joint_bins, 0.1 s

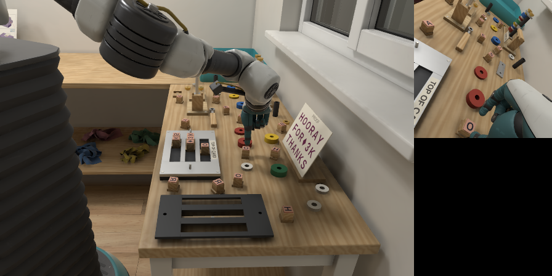R joints -13 65 83 90 -42 -40, 369 -552 65, 0 0 -100, 94 34 0, 15, tips 15 26 125, 15 68 126, 7 43 74, -10 41 65, -21 39 60. Torso joints 417. Base. Camera -384 -811 473, 79 41 -46, 47 -88 2

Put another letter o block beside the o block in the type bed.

128 128 128 128 128 128 38 128 128 128 128 128 128 128 128 128 128 128 128 128 128 128 128 128 128 128
